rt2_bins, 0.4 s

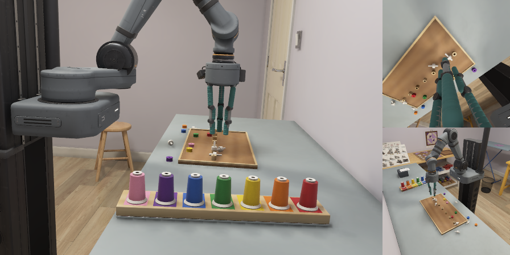R 465 142 95, 1 -1 -100, -5 -100 1, 31. Base. Camera 431 -924 335, -5 97 -22, 100 6 5

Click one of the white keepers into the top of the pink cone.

0 123 142 113 129 129 135 194 128 128 128
